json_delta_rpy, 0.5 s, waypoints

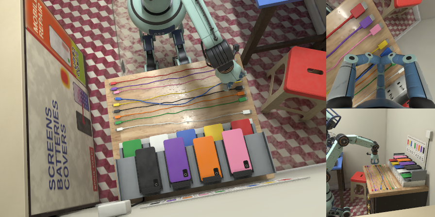R 504 230 46, 4 33 -94, 90 40 18, 0, tips 0 -8 132, 6 3 130, -7 5 132. Base. Camera 867 -41 1054, -28 -2 -96, 17 98 -7

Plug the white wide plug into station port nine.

{"arm": {"position": {"x": -31.5, "y": 0.4, "z": -39.4}, "rotation": {"roll": -0.3, "pitch": 0.5, "yaw": -1.5}, "thumb": {"thumb_x": 0.0, "thumb_y": 5.0, "thumb_z": -3.0}, "index": {"index_x": -4.5, "index_y": -2.0, "index_z": -2.5}, "middle": {"middle_x": 6.6, "middle_y": -4.6, "middle_z": -5.5}}, "base": {"forward": -0.2, "left": -0.4, "turn_left": 0.0}}
